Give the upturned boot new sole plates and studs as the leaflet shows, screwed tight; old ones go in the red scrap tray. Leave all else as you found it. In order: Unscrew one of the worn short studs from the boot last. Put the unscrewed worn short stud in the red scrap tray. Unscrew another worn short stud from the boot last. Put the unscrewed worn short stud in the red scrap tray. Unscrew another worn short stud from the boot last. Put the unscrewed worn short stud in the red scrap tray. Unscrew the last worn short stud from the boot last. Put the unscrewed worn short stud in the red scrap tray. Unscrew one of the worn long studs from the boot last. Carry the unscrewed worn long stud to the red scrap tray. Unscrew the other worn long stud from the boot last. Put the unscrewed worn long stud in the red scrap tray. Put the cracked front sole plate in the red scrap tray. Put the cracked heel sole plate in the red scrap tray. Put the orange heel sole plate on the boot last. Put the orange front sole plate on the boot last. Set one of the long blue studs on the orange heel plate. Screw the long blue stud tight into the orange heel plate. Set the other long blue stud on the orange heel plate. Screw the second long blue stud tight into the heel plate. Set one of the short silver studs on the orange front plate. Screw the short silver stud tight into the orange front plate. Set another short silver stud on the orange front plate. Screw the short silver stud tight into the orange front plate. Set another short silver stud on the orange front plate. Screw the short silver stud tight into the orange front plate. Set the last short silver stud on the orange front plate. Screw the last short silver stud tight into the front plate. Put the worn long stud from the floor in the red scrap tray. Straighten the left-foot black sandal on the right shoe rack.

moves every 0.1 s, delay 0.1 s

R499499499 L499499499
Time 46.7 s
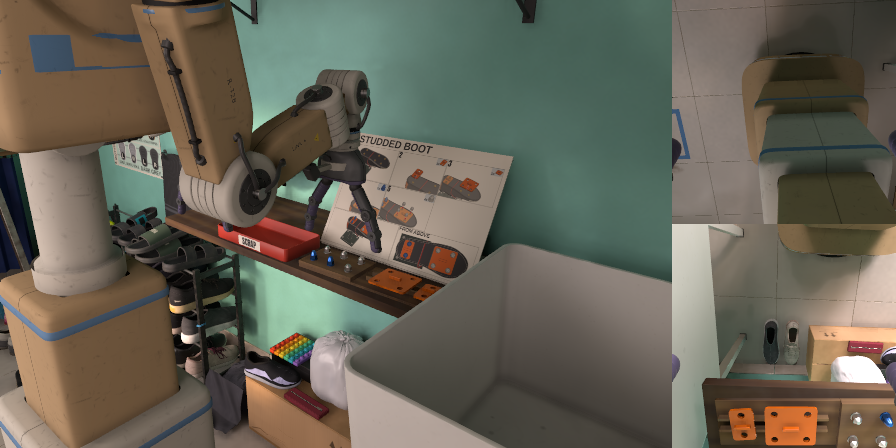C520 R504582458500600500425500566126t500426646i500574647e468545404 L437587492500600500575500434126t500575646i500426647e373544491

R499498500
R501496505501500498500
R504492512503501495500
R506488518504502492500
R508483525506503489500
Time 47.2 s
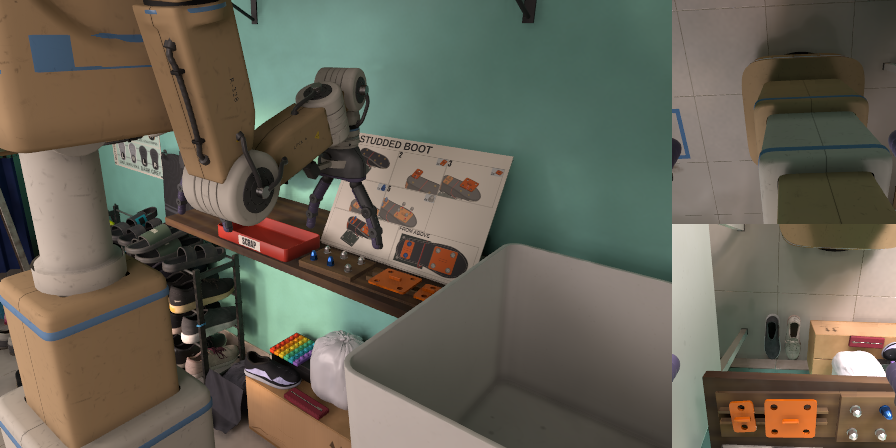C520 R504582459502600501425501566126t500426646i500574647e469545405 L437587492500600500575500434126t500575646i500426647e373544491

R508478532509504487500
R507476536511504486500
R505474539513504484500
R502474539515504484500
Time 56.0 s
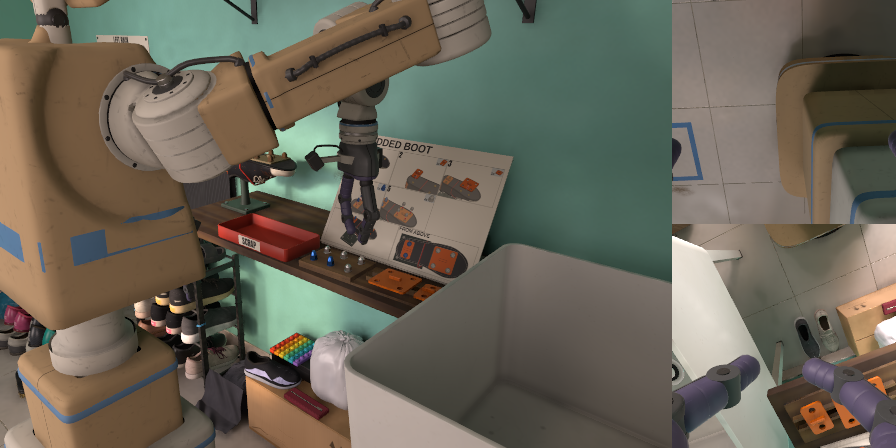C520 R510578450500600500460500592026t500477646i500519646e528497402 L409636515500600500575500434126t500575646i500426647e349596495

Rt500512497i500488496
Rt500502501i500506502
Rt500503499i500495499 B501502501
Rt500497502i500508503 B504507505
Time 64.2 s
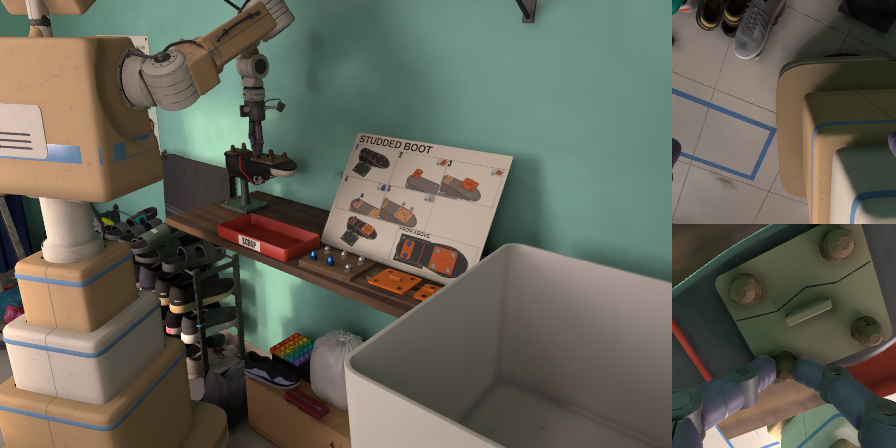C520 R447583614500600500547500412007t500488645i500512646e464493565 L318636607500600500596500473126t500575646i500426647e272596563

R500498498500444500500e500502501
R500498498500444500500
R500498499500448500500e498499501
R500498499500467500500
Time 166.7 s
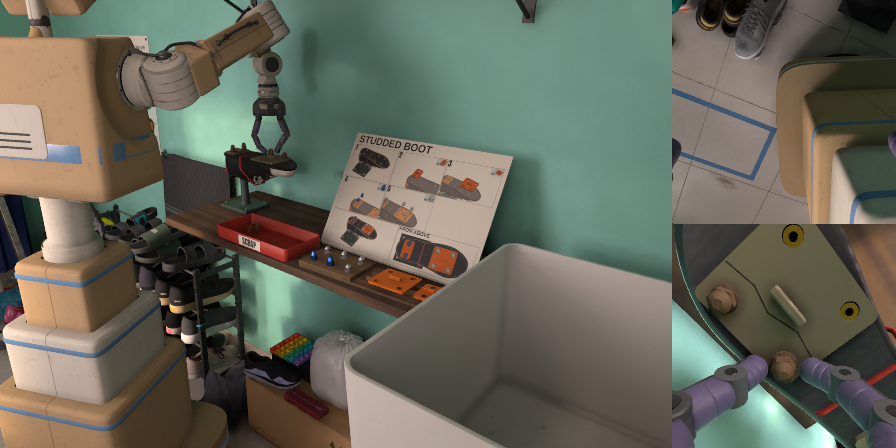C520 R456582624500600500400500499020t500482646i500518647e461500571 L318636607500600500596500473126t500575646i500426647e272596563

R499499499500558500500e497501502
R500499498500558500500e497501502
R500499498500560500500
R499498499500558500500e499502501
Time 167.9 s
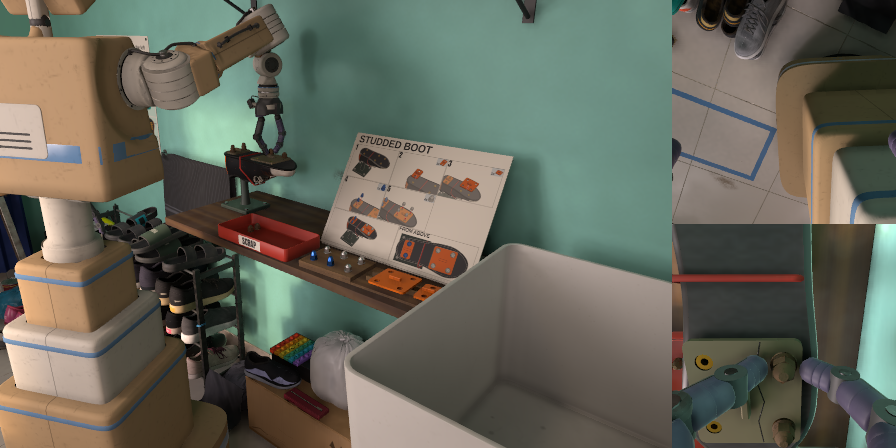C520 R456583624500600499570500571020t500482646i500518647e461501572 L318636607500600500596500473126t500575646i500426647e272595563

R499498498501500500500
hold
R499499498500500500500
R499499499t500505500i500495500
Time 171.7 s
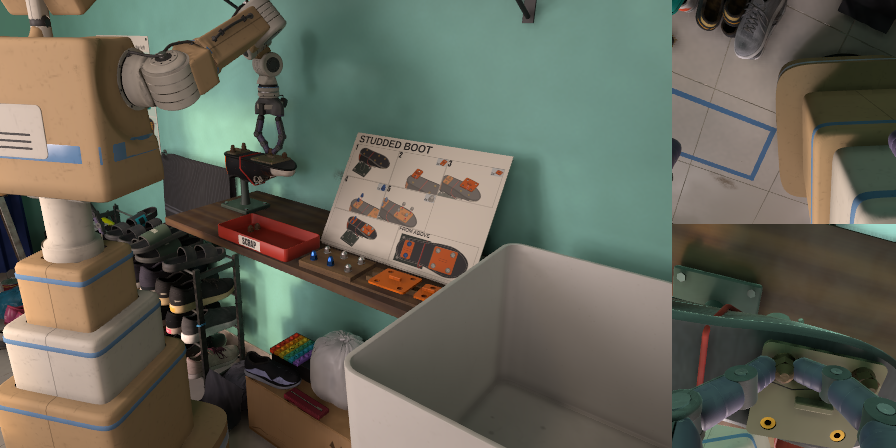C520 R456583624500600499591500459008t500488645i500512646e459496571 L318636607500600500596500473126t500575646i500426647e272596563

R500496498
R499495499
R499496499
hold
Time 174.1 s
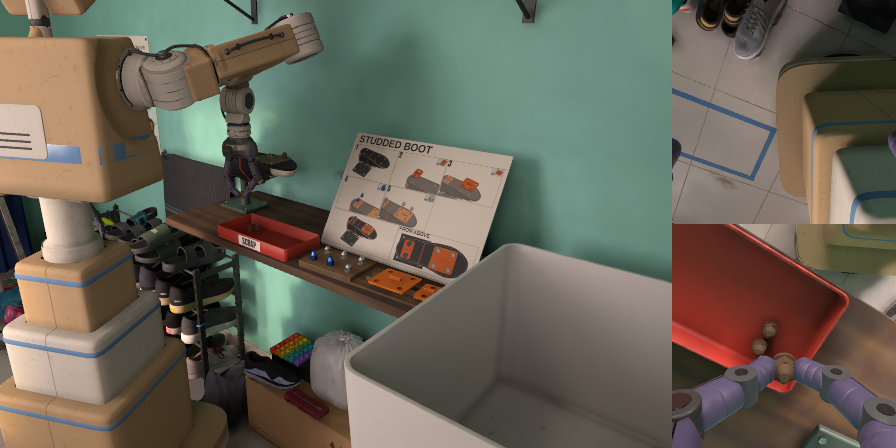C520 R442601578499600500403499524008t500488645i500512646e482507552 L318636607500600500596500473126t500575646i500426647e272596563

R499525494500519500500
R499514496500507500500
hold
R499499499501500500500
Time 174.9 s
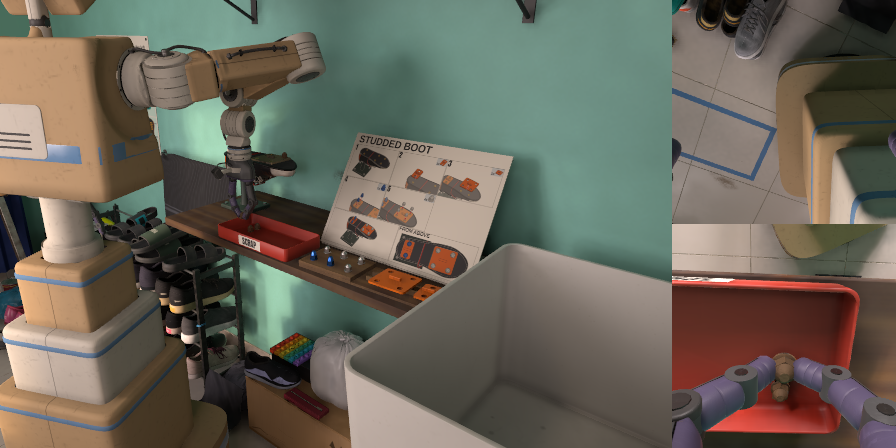C520 R442614574499600501424499566008t500488645i500512646e483516554 L318636607500600500596500473126t500575646i500426647e272596563

R499519499
R500518499500499499500
R500514499
R499509499
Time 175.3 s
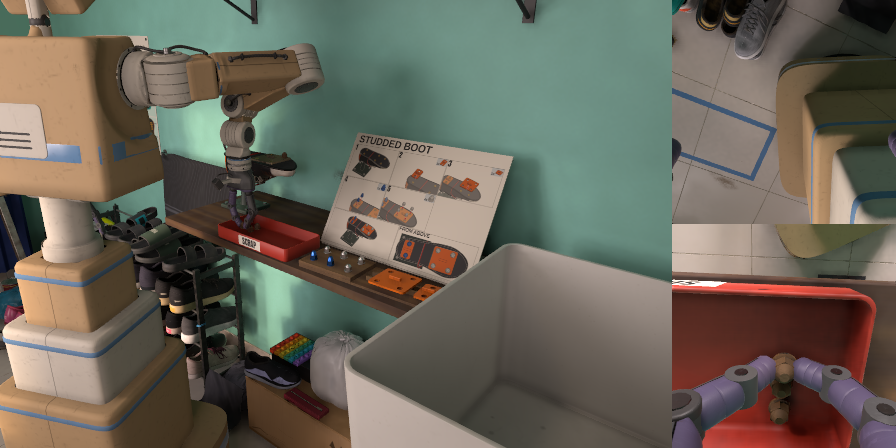C520 R442622574500600500424500565008t500488645i500512646e482523556 L318636607500600500596500473126t500575646i500426647e273595563

R499504499
R499501499
hold
hold
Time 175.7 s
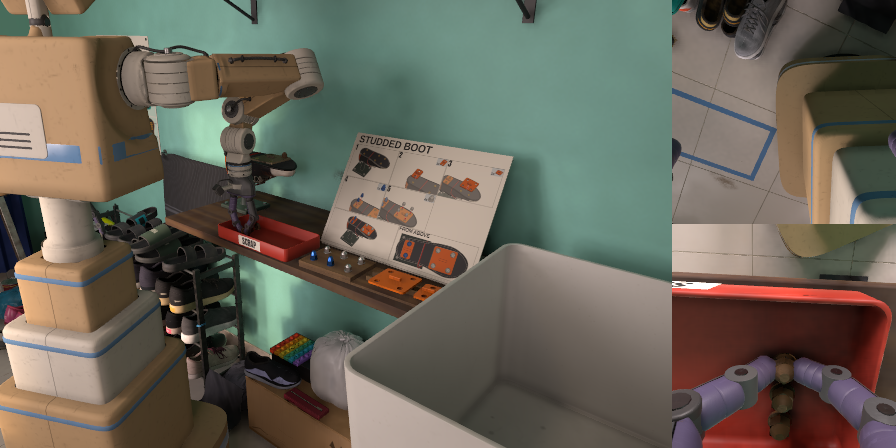C520 R442625574500600500424500565008t500488645i500512646e482525556 L318636607500600500596500473126t500575646i500426647e273595563

Rt500514494i500479490
R499498500t500505498i500493497
Rt500499500i500501500
Rt500497500i500503500
Rt500496500i500503500
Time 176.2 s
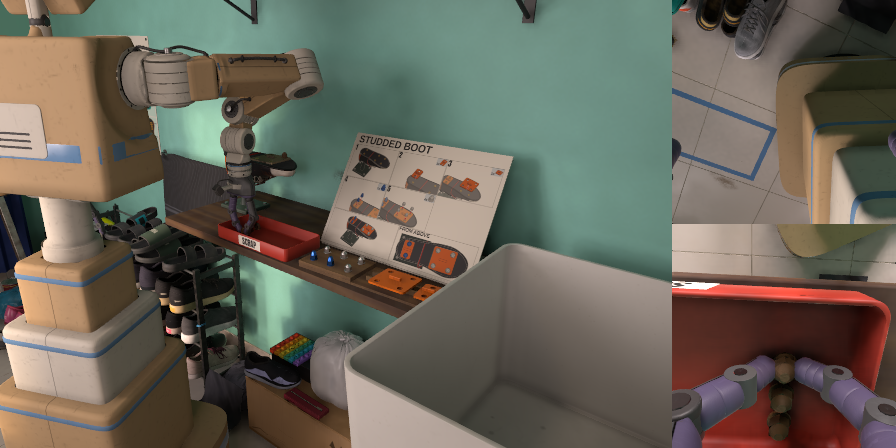C520 R442625574500600500424500565010t500487646i500514647e482525556 L318636607500600500596500473126t500575646i500426647e273595563

hold
Ri500502500
Rt500499500i500502500
Rt500499500
hold
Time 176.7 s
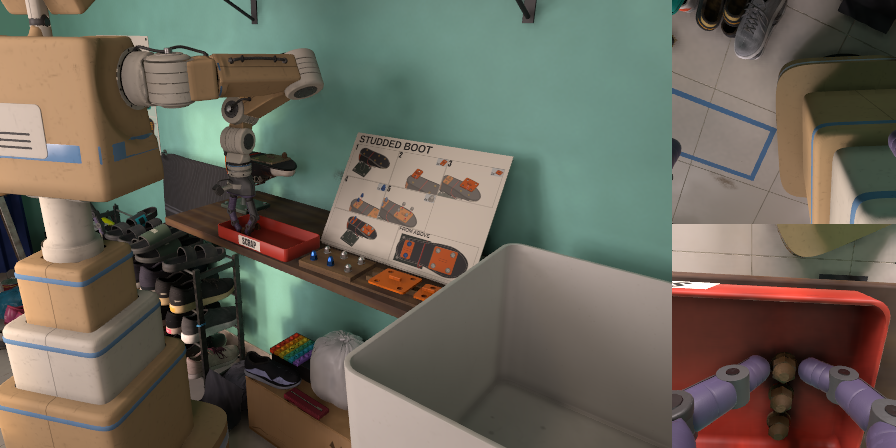C520 R442625574500600500424500565017t500483646i500517647e482525556 L318636607500600500596500473126t500575646i500426647e273595563

R500496499500501500500t500499500
R500487499500502500500
R499476499500504500500
R500462501500510501500
R501450503501516502500
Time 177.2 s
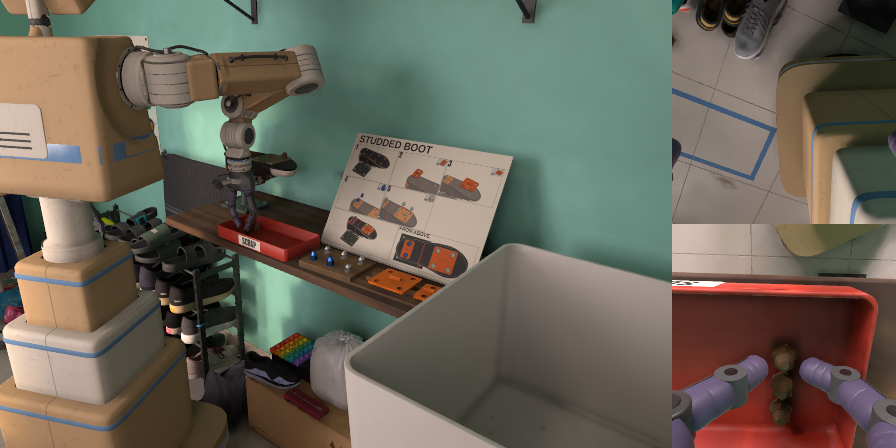C520 R442620574500600500426500567020t500482646i500518647e483522555 L318636607500600500596500473126t500575646i500426647e273595563

R502442506500520501500e502463486
R503440509499521500500e498459488
R504439512499521499500e493455488
R506440515499522499500e489454488
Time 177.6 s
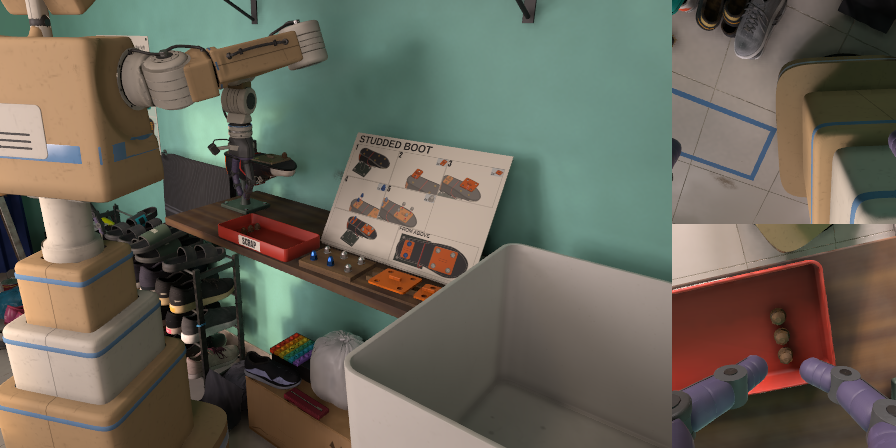C520 R443597577498600502446498584020t500482646i500518647e484507548 L318636607500600500596500473126t500575646i500426647e273595563

R513448525498522499500e486461494
R520459536498522499500e482470503
R527477545499522500500e481482514
R531490549500522499500e482494523
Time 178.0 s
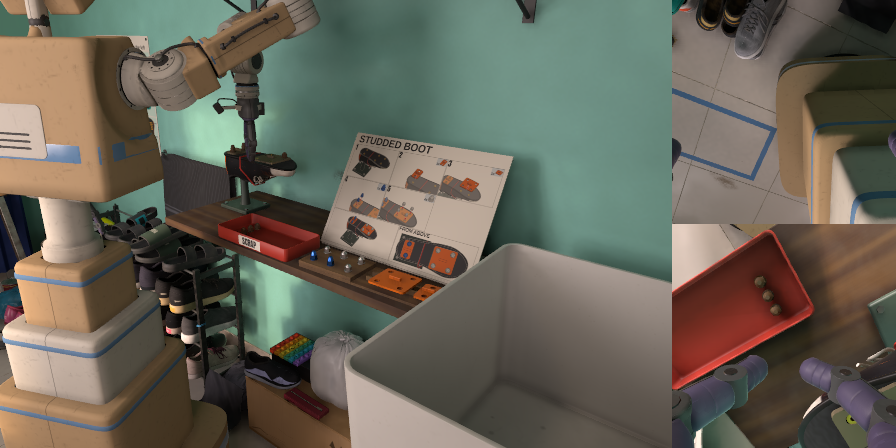C520 R448578585500600501471499596020t500482646i500518647e479491545 L318636607500600500596500473126t500575646i500426647e273596563

R533497550500521499500e481502530
R531501547501520499500e480508532
R524509536501517499500
R516518524501513499500
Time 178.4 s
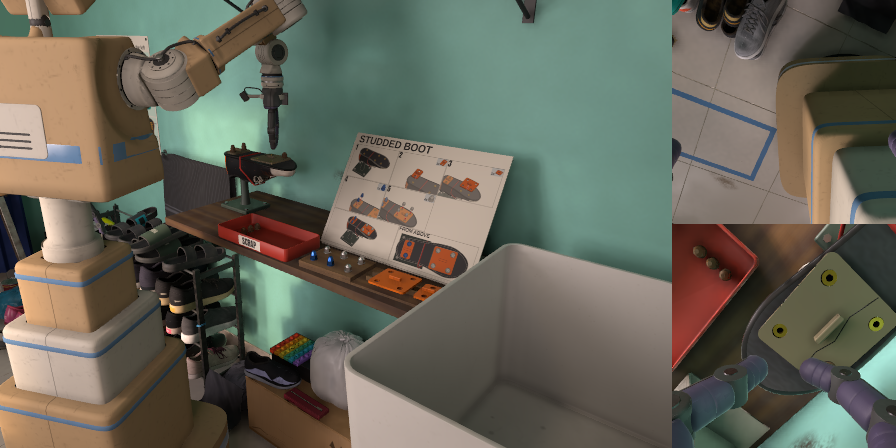C520 R462574608499600499506501600020t500482646i500518647e471490556 L318636607500600500596500473126t500575646i500426647e272596563

R507520511501507499500
R502517503501503499500
R499509499
R499502499501500499500
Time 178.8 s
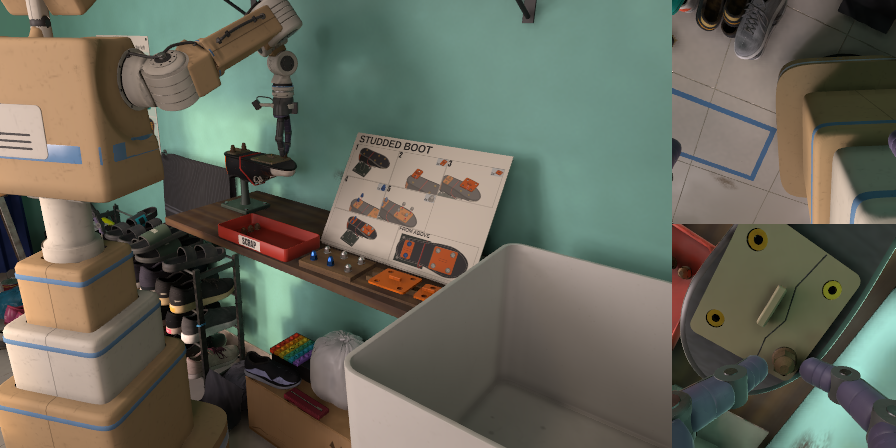C520 R467581615499600499519501598020t500482646i500518647e469496563 L318636607500600500596500473126t500575646i500426647e272596563

hold
hold
R499499499t500504500i500495500
hold
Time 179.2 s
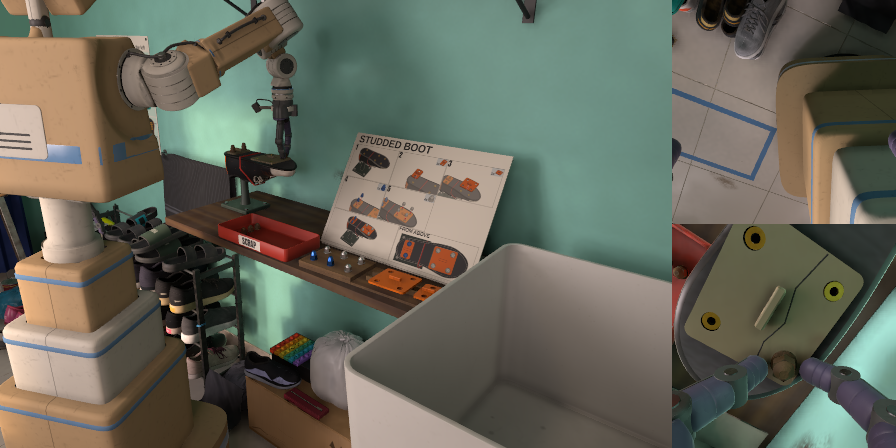C520 R467583615500600500519500598019t500482646i500518647e469497563 L318636607500600500596500473126t500575646i500426647e272596563

Rt500504500i500495500
Rt500504500i500495500
Rt500501500i500498499
Rt500508496i500487494
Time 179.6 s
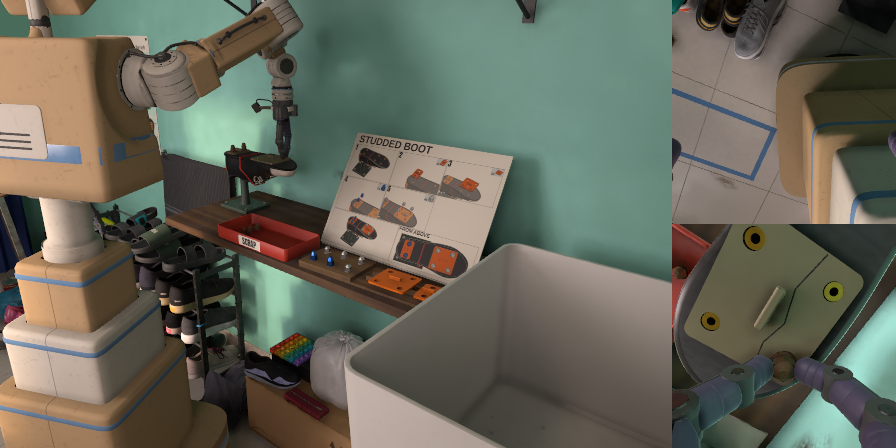C520 R467583615500600500519500598012t500485646i500514647e469497563 L318636607500600500596500473126t500575646i500426647e272596563

Rt500516492i500476487
Rt500521489i500469482
R499498499500496500500
R499498499500477500500
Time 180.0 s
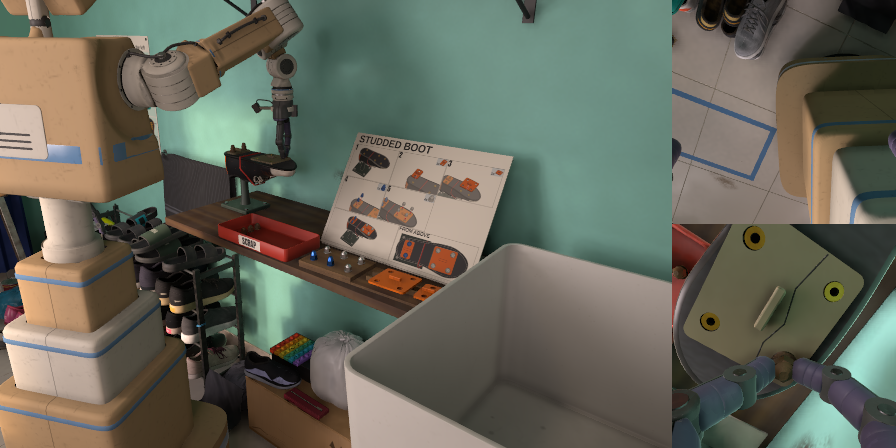C520 R467583615500600500518500598008t500487645i500512646e469497563 L318636607500600500596500473126t500575646i500426647e272596563

R499498499500456500500
R499498499500444500500e498499501
R499498499500442500500e500502501
R499498499500442500500
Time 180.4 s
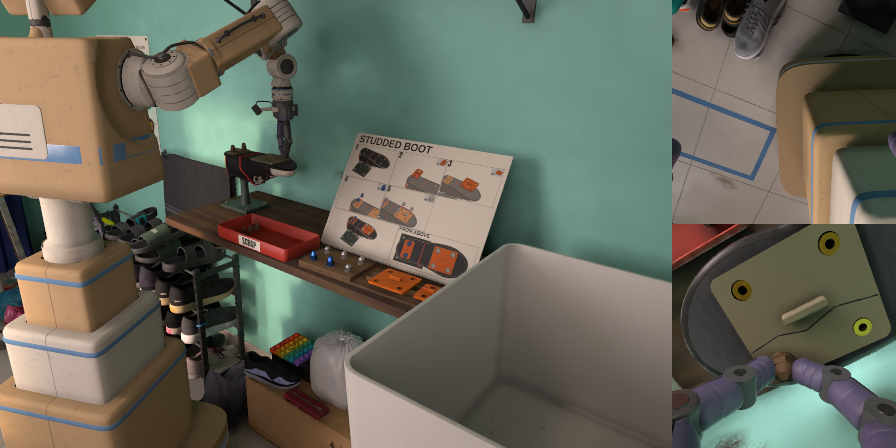C520 R467583615500600500456500590008t500487645i500512645e469496563 L318636607500600500596500473126t500575646i500426647e272596563

R499498499500443500500e499501501
R499498499500443500500
R499498499500442500500e499501501
R499498499500442500500e500502501
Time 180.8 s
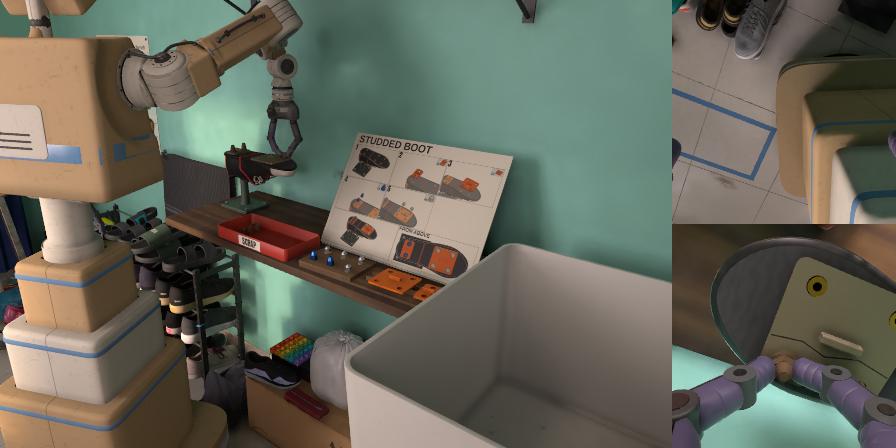C520 R467583615500600500407500537008t500487645i500512646e469496562 L318636607500600500596500473126t500575646i500426647e272596563

R499498499500443500500
R499498499501444500500e499501502
R499498499501442500500
R499498499500443500500e499501501
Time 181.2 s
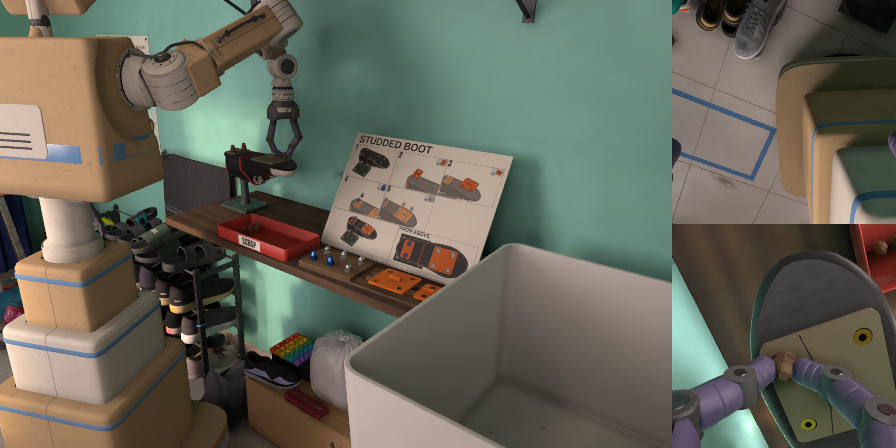C520 R467583615499600500416499446008t500487645i500512645e469496562 L318636607500600500596500473126t500575646i500426647e272596563

R499498499500442499500e499502502
R499498499500444499500
R499498499500442500500e498501502
R499498499500443500500
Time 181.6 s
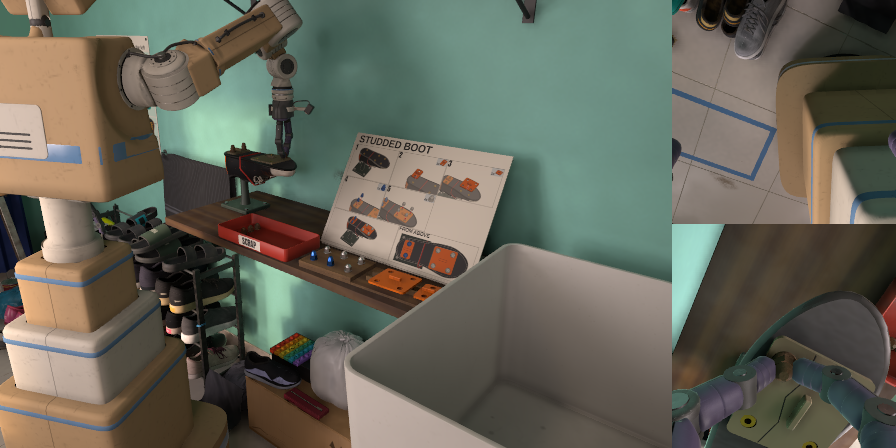C520 R467583615500600500475500403008t500487645i500512646e469496563 L318636607500600500596500473126t500575646i500426647e272596563

R499498499500442500500e499502502
R499498499501442500500e500503502
R499498499500443500500
R499497499500443500500e499501502
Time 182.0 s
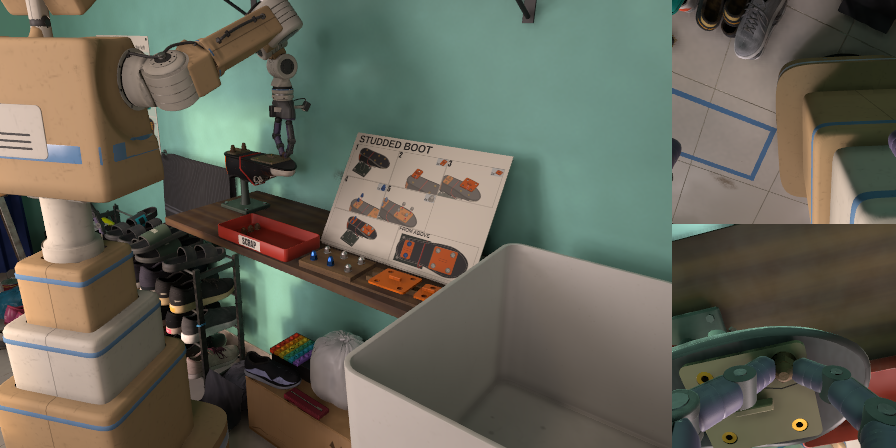C520 R467583615500600500563500423008t500487645i500512645e469496563 L318636607500600500596500473126t500575646i500426647e272596563

R499498499500445500500
R499498499500465500500
hold
R499498499500498500500
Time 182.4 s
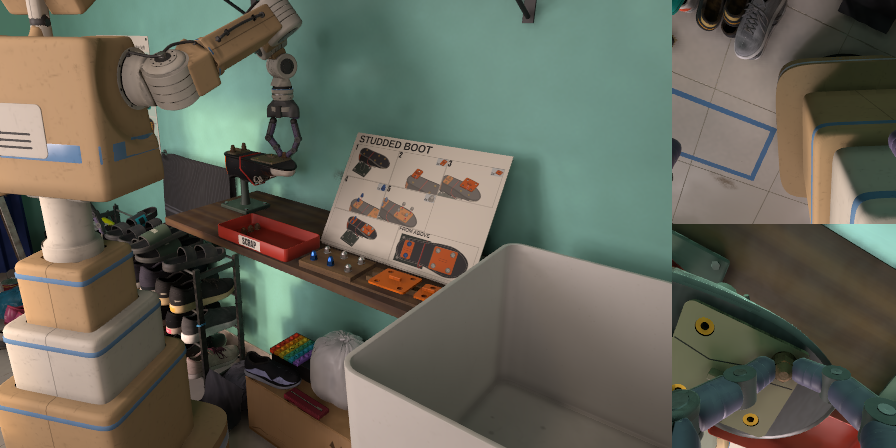C520 R467583615500600499597500474008t500487645i500512646e469495563 L318636607500600500596500473126t500575646i500426647e272595563

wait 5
R499497499
hold
hold
Rt500515493i500477489
R499497499501501500500t500505498i500492497
R499497499501504500500t500499500i500501500
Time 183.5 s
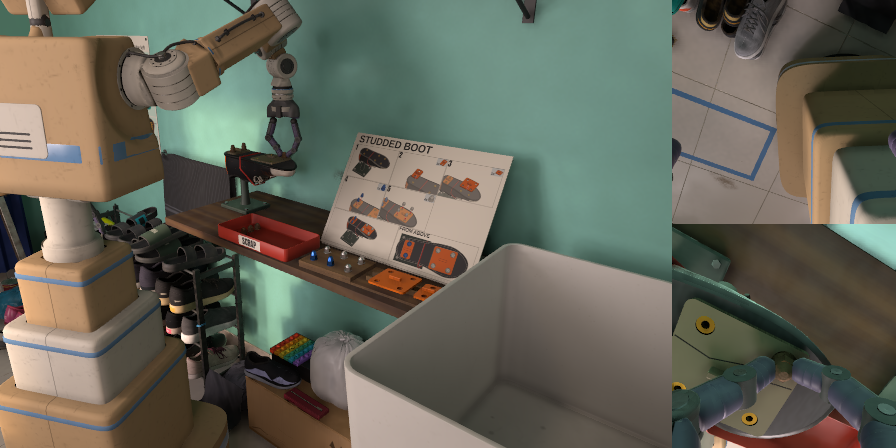C520 R467583615500600499597500475008t500487645i500512646e468495563 L318636607500600500596500473126t500575646i500426647e272595563

R499497499500510500500t500497500i500503500
R499498499500529500500
R499498499500548500500
R499498499500557500500
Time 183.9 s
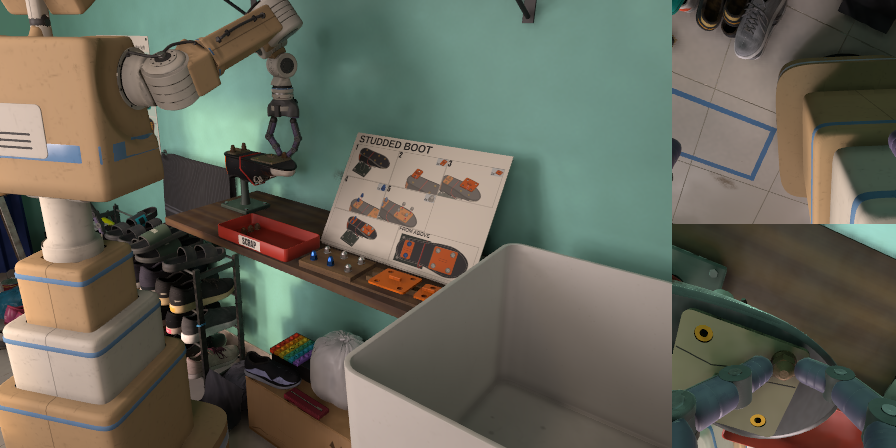C520 R467582615500600500590500455014t500484645i500515646e469496563 L318636607500600500596500473126t500575646i500426647e272595563

R499499499500558500500
R499499499500558500500e499503502
R499499498500558500500i500499499
R498498499500557500500t500499500i500501500e498500502
